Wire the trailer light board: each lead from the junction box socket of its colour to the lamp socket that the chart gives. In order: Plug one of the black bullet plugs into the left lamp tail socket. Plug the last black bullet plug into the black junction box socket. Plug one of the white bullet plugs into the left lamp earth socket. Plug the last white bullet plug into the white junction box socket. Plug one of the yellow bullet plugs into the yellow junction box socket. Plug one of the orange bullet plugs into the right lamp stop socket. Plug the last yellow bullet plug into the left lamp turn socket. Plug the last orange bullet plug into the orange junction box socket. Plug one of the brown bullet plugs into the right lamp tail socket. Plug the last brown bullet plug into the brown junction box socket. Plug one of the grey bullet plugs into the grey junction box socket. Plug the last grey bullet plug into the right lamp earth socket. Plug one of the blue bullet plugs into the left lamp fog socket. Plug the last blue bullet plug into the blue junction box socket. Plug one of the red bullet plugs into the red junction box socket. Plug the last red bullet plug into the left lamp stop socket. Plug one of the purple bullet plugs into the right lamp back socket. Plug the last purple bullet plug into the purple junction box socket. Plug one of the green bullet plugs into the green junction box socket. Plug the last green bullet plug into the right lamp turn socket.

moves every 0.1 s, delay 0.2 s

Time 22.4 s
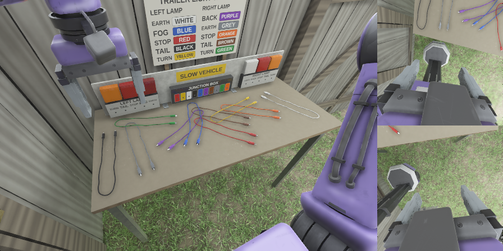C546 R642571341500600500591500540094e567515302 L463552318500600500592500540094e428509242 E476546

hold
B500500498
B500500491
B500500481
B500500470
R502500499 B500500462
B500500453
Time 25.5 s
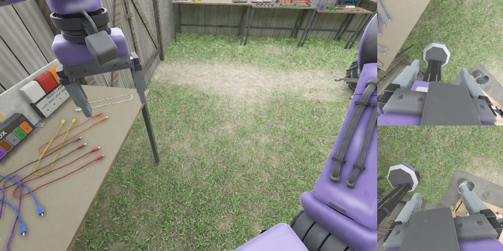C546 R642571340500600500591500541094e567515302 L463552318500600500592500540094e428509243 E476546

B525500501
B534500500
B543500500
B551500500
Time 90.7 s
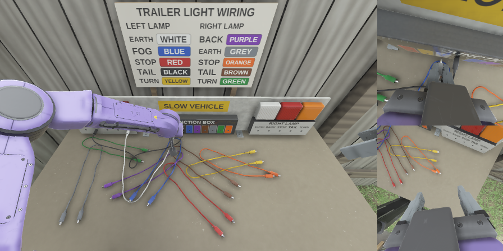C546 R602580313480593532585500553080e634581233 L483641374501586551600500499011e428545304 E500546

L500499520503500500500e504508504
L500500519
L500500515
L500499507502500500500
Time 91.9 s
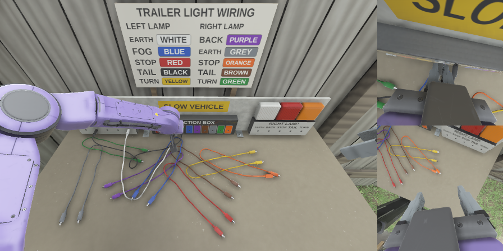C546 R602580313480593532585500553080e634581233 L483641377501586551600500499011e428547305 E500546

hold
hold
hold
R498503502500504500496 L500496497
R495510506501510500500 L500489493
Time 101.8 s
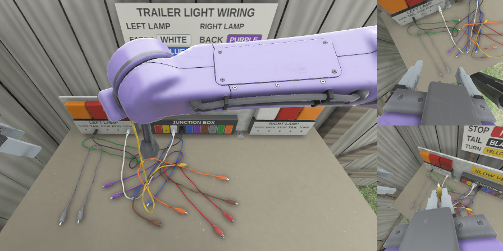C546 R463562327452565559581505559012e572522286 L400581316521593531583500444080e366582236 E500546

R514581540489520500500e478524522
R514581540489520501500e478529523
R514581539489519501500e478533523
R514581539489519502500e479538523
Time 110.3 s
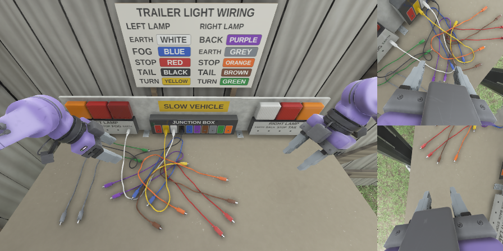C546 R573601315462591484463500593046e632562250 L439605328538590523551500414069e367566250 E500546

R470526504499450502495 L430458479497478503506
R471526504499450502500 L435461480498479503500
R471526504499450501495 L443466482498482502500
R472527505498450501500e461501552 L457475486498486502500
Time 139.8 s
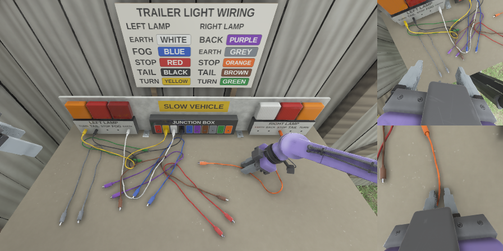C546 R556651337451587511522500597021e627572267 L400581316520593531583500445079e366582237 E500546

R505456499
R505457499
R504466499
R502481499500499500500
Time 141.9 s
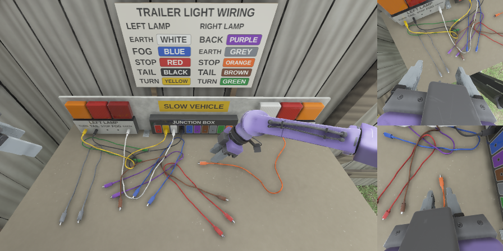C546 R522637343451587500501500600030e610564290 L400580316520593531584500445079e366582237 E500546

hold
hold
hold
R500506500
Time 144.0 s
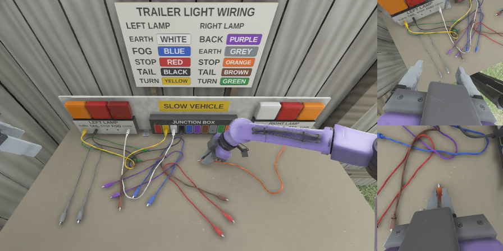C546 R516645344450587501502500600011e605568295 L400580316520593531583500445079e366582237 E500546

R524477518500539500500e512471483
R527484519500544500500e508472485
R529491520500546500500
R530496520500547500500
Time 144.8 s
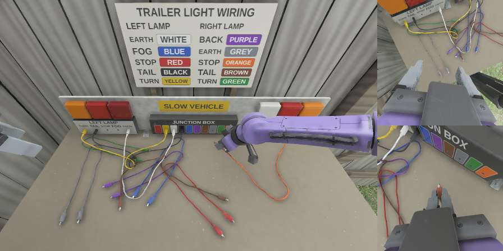C546 R532634355469587539577499564011e609550287 L400580316520593531583500445079e366582237 E500546

R529504519500542500500e483491509
R525506521501536500500
R518510522501527500500
R512513523500518500500
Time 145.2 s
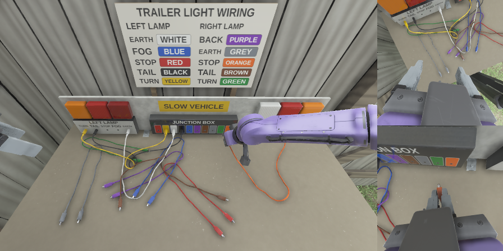C546 R542635361491587549598500519011e604544288 L400580316520593531584500445079e366582237 E500546

R507512521
R503510516500504500500
R501506510
hold
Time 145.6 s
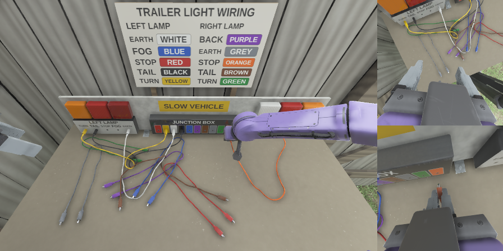C546 R546639368501587550600500499011e598545292 L400580316520593531584500445079e366582237 E500546

hold
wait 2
R500499504
R500499509
R500499512
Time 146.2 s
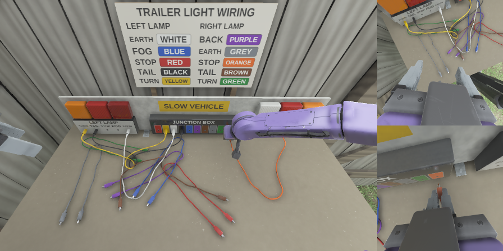C546 R546640370501586550600500499011e597547294 L400580316520593531583500445079e366582237 E500546

R500500513
R500500514501500500500
R500500516502500500500
R500500518503500500500e496507505
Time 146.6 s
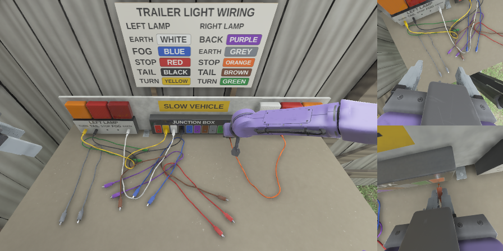C546 R546640373501587550600500499011e596547295 L400580316520593531584500445079e366582237 E500546

R501500520504500500500
R501500518
hold
R501500508501500500500
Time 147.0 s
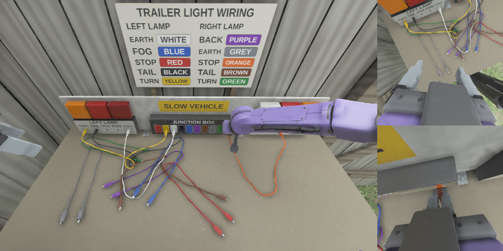C546 R546640377501586551600500499012e594549298 L400580316520593532584500445079e366582238 E500546

R500500503500500500500 L500502505
R500499501
R501499501
L500500501
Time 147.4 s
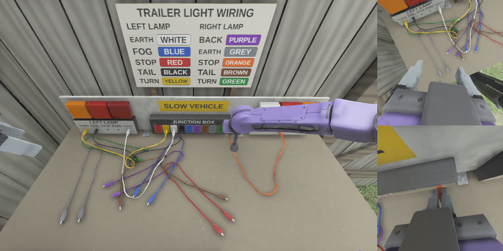C546 R546640377501586550600500499011e594549297 L400580316520593532583500445079e366582238 E500546

hold
hold
R500499502500500500512
hold
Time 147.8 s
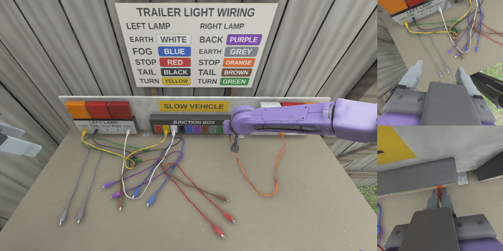C546 R546640376501586550600500499011e595549296 L400580316520593531583500445079e366582237 E500546

hold
hold
R500499499
R500493495
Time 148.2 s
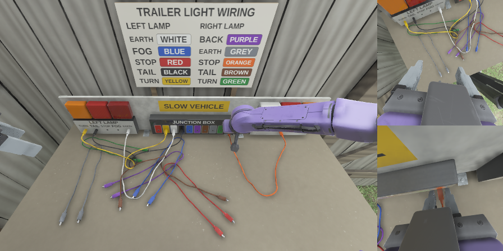C546 R546640377501587550600500499023e594548296 L400580316520593531583500445079e366582237 E500546

R500485490500499500500
R498476483500495500500e516488485
R496473478500488500500
R493479475500476500500
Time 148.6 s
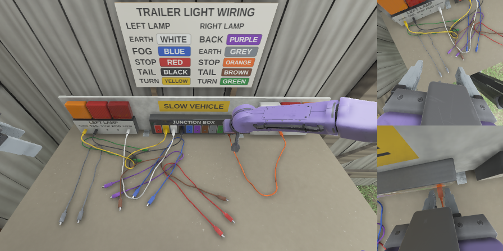C546 R546637375501586550600500499023e595547295 L400580316520593531583500445079e366582237 E500546

R490488475500464500500
R487496475500456500500e535516479
R486500475500452500503e533524482
R486501475500451500500e529528485
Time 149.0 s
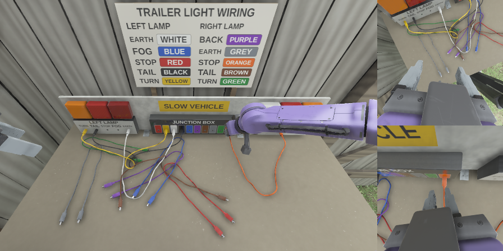C546 R544631367487586549596499527023e603545289 L400580316521593531583500445079e366582237 E500546

R487501474500451500500e524529488
R487501473500451501500
R488501472500450501500
R489502472500450500500
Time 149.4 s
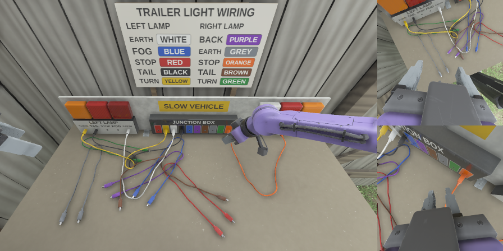C546 R539631359464587535569499572026e613553284 L400580316520593531583500445079e366582237 E500546

R490501472500450500500
R490501471500450500500e496518509
R490501470500450501500
R491501470500450500500
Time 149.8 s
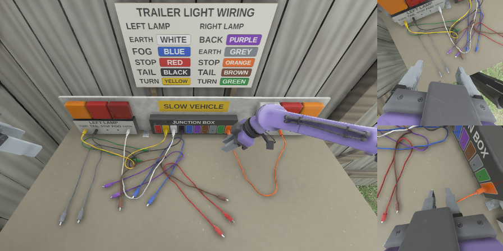C546 R536632350452587511521500598026e616560283 L400580316520593531583500445079e366582237 E500546

R492501471500450500503
R494501471500450500500
R495502472500451500500
R495502472500451500500e479506519
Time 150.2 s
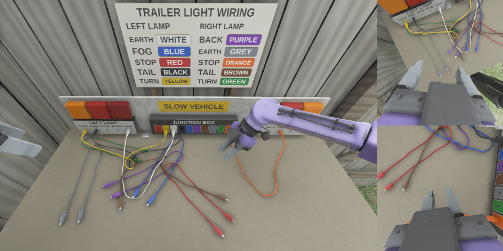C546 R533632340453587483466500594029e613564287 L400580316520593531584500445079e366582237 E500546

R496501473500451500500
R496501473499451500500
R498501474499451500500
R498503475500451499500
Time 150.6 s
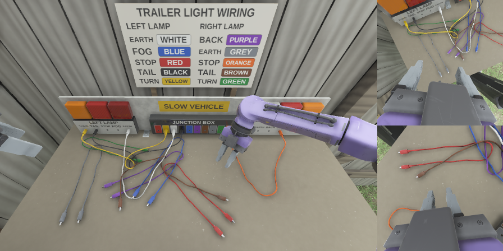C546 R531633331469587461421499562029e606566293 L400580316520593531583500445079e366582237 E500546

R498504476500451499500e474502516
R498505477500451499500e474503515
R498506477500451500500e476504513
R498507478500451500500e478503511
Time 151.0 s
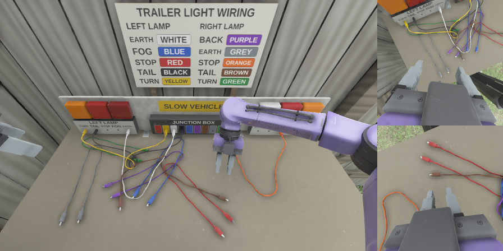C546 R531634323495587451401500511029e598566299 L400580316520593531583500445079e366582237 E500546

R498508479500451500500e479504510
R497508480500451500500e478507510
R497508481500451500500
R497508482500453500500
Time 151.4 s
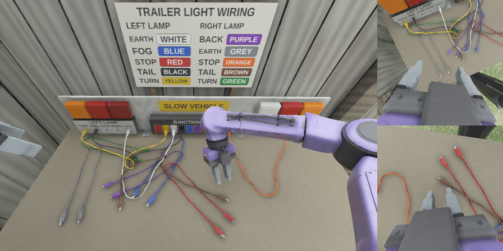C546 R530636316521587455410500457029e591567302 L400580316520593531584500445079e366582237 E500546

R497507484500456499500
R497506487500465499500
R497504491500474499500
R498503495500486500500
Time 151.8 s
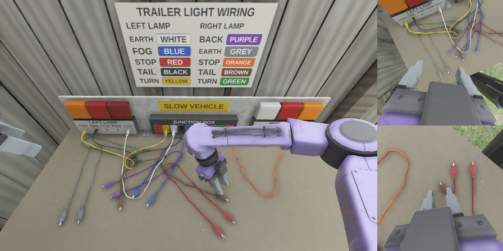C546 R529638310541587472444500417029e585569305 L400580316520593531584500445079e366582237 E500546

hold
hold
hold
R501506499500500500500e501507500
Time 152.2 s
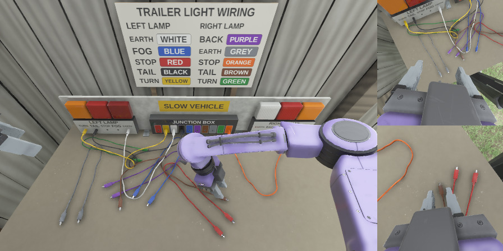C546 R528639309546587480459501409029e583569306 L400580316520593531583500445079e366582237 E500546

R502513499e502513500
R503523498e502521499 Le500499500
R504529498500499500500
R504528497
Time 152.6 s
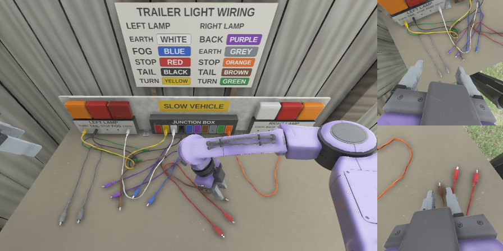C546 R528641308546587480459501409029e583571306 L400580316520593531583500445079e366582237 E500546

R503523498
R502514498
R501507499500500500471
R500502500
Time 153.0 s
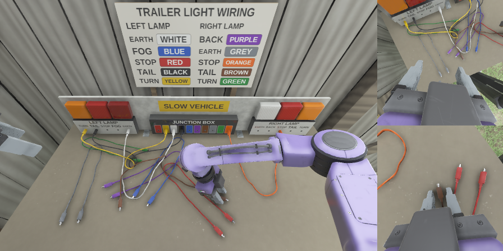C546 R529650308546586480460500409029e583578305 L400580316520593531583500445079e366582237 E500546

hold
hold
R500498500
R500490500
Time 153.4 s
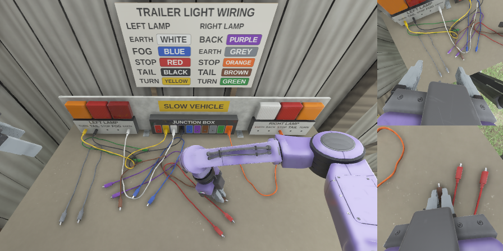C546 R530651308546586480460500409011e584579306 L400580316520593531583500445079e366582237 E500546

R500479500500501500500 L500500500
R497461500499507499500
R493444500498514497500e493456501
R487429500496526494500e486442499
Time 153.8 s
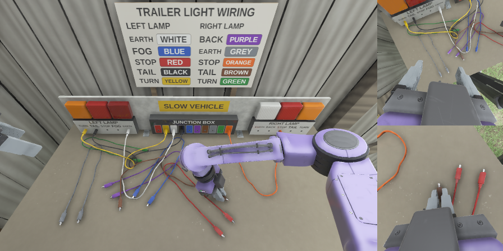C546 R529647308546587480459500409011e584577305 L400580316520593531583500445079e366582237 E500546

R482421501494536492500e480434495
R477416501491544491500e476430490
R473413501490548491500e477434485
R471412502488549492500e480440481
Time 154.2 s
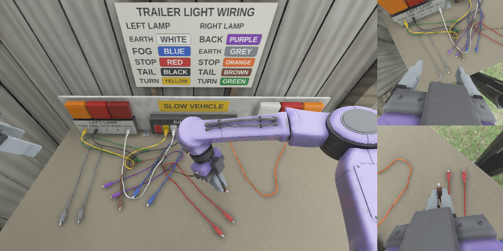C546 R526629308544584467440500420011e581561305 L400580316520593531584500445079e366582237 E500546

R470411502487550494500e484448479
R469411504486550496500e490456478
R468411505486550498500e497464478
R467412506486550500500e505471479
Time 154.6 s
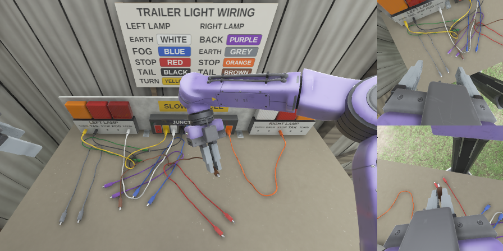C546 R517597308521573435405500469011e574540300 L400580316520593531583500445079e366582237 E500546

R466412507486550502500
R465411509486550504500
R465411511486549505500
R465411514487550507500
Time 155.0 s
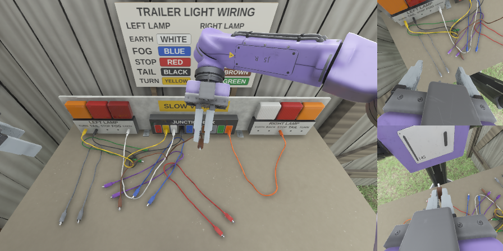C546 R506569310481563424403500524011e574529293 L400580316520593531584500445079e366582237 E500546

R464411516488550509500
R464411518490550511500
R464411519492550512500e514469455
R466411520494550513500e508467449
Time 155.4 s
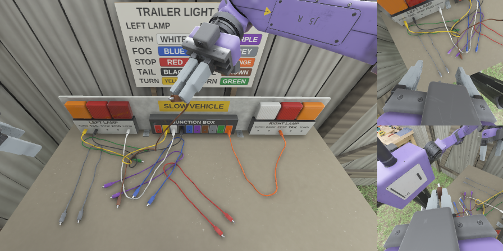C546 R494540314438550439430500571011e580522285 L400580316520593531583500445079e366582237 E500546

R467411522495551514500e504470447
R469412523497551514500e501476452
R470412524499551515500e496480457
R472411525502551515500e485480459
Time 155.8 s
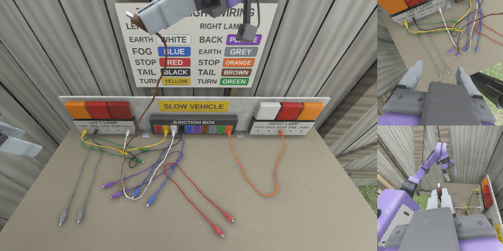C546 R483512321409536479477500597011e583512270 L400580316520593531583500445079e366582237 E500546

R474411524504550514500e473480463
R477414522506548513500e465484472
R479418519507545512500e458488484
R484426518508542511500e453493492
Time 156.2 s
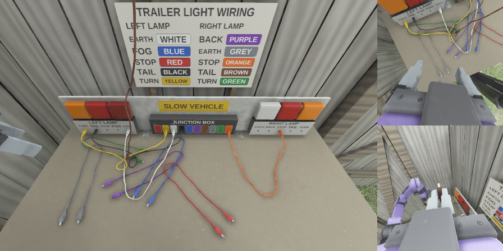C546 R474484328408523531532500595011e579506257 L400580316520593531584500445079e366582237 E500546

R492434519508540510500e448496496
R505454520507535508500e459498498
R519477520504529505500e479499498
R532501520501522502500e505500498
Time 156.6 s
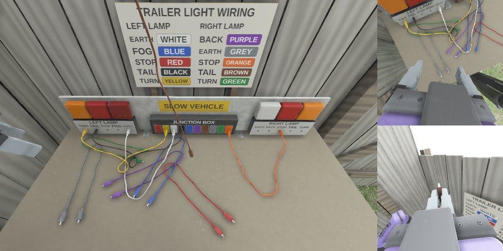C546 R469461334430511571571499570011e565503253 L400580316520593531584500445079e366582237 E500546

R543519521498516499500e525500499
R549531521496512498500e536501499
R551536521495510497500e540503501
R550538520495509497500e542507506
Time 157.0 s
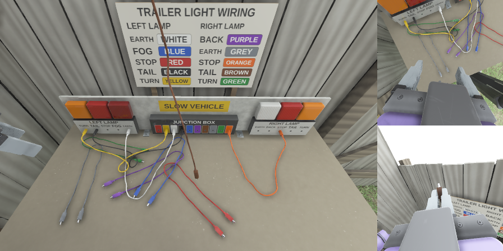C546 R479461340449508586586500551011e563502253 L400580316521593531583500445079e366582237 E500546

R548538519494509497500e542511512
R548538519494509497500e542515518
R549538519494510497500e541519522
R550537519495510497500e540522524
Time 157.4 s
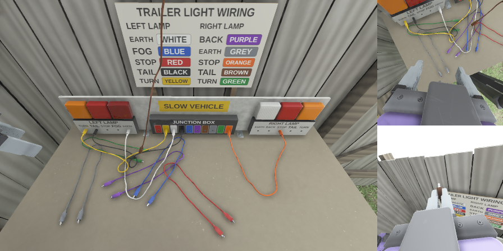C546 R495473347458514590591500542011e576504254 L400580316521593531583500445079e366582237 E500546

R550537519495510498500e539525525
R550538515494509498500e538527522
R550541510493509498500e536525511
R552545499491510498500e538524500
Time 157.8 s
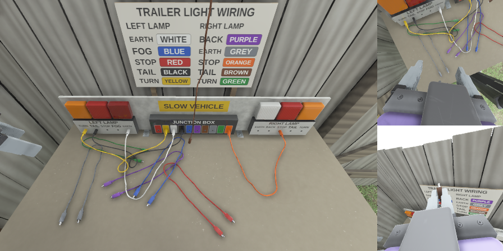C546 R510485353469521593595500532011e589511261 L400580316520593531583500445079e366582237 E500546

R553550486490510498500e540525493
R555555473488511497500e544530491
R557560464487511497500e545535487
R557563460486511497500e544540486
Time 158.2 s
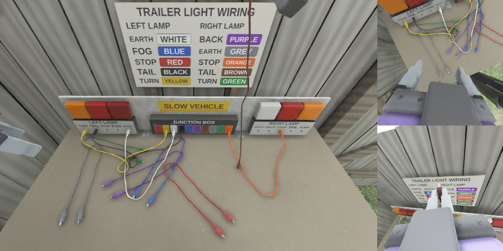C546 R527500352479530593598500522011e602519263 L400580316521593531583500445079e366582237 E500546

R557564460485510498500e541541481
R556566465485510498500e538542478
R555567471485509499500e534543476
R553569479485508499500e530546478
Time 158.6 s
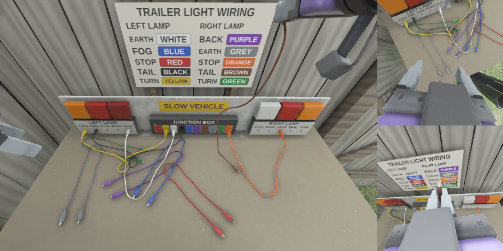C546 R546520340491543590599500510011e617532258 L400580316521593531583500445079e366582237 E500546

R551571488486506499500
R549573497486505499500
R547575506487503500500
R546575514488502500500
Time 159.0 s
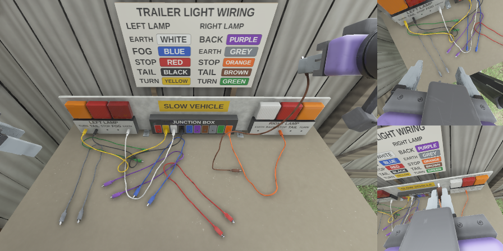C546 R563542333498556583600500502011e628547251 L400580316521593531583500445079e366582237 E500546

R545576520489501500500
R544576523489501500500
R544577525490501500500
R544577526490501500500
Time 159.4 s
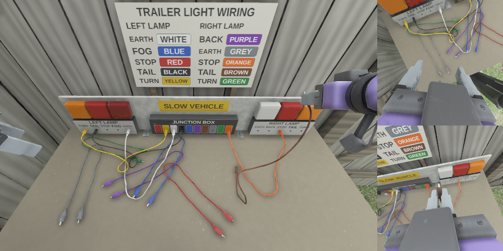C546 R578566338500566575600500500011e633563245 L400580316520593531583500445079e366582237 E500546

R545577526490500500500
R545577526490500500500
R545577526490500500500
R545577526490501500500
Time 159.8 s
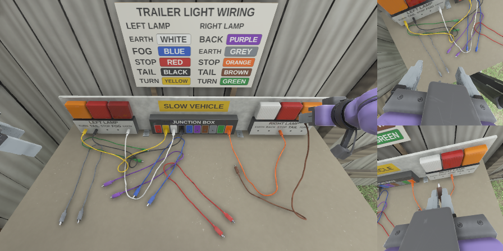C546 R592591346500575566600500499011e634573241 L400580316520593531583500445079e366582237 E500546

R545576526490501499500
R542573527491500499500
R539568528492500499500
R532559529494500500500
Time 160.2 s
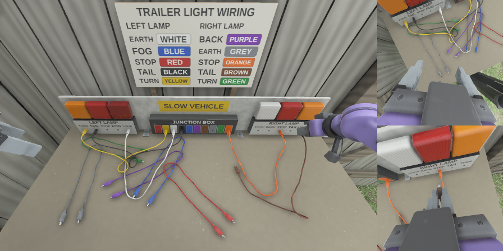C546 R607616354500582557600500499011e634573243 L400580316520593531583500445079e366582237 E500546

R524548530496500500500
R515533525498500500500
R507517517
hold
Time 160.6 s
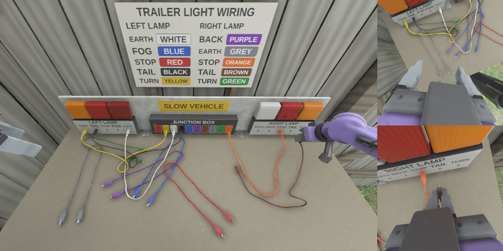C546 R617636363500586551600500499011e632568254 L400580316520593531584500445079e366582237 E500546

hold
R500499501500501500500
hold
hold
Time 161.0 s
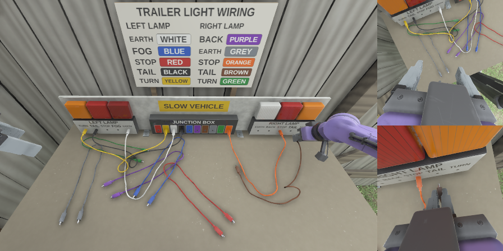C546 R618639366500586551600500499011e630566259 L400580316520593531584500445079e366582237 E500546

hold
R500502504
R500505508
hold
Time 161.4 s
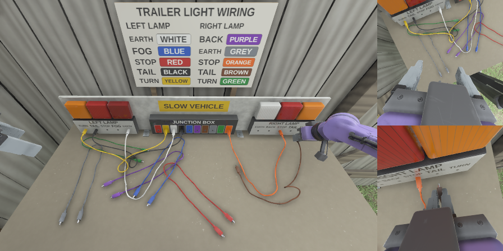C546 R618639366501586550600500498011e630566259 L400580316520593531583500445079e366582237 E500546

hold
R500501502
hold
hold
